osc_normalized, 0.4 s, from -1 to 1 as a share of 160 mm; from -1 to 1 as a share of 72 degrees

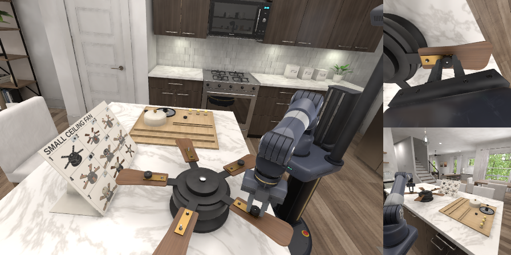R 632 319 141, 0 0 -100, -69 73 0, 27. Base. Camera 992 588 614, -37 -80 -47, -92 39 7

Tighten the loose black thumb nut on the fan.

[0.000, 0.000, 0.000, -0.001, 0.001, 0.037, 0.67, 0.000, 0.000, 0.000]
